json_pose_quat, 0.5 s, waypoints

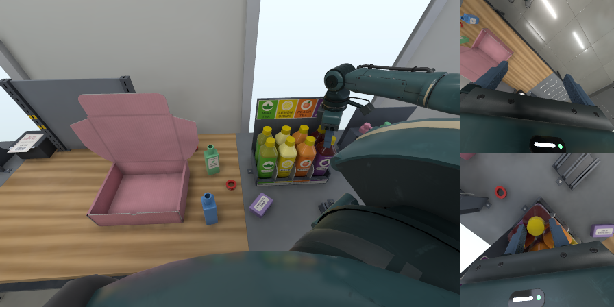R 289 -607 193, -19 -8 -98, -41 91 0, 46. L 381 337 664, 0 0 -100, 0 100 0, 110. Base. Head -36 46. Camera 94 -48 626, 56 -41 -72, -59 -81 0
{"right": {"position": [0.289, -0.607, 0.193], "rotation": [0.103, 0.207, -0.973, 0.020], "gripper": 0.046}, "left": {"position": [0.381, 0.337, 0.664], "rotation": [0.001, 0.000, 1.000, 0.000], "gripper": 0.110}, "base": [0.000, 0.000, 0.000], "head": [-0.633, 0.800]}

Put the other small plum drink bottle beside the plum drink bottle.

{"right": {"position": [0.286, -0.594, 0.231], "rotation": [0.084, 0.165, -0.983, 0.015]}, "left": {"position": [0.382, 0.337, 0.664]}, "base": [0.000, 0.000, 0.001]}
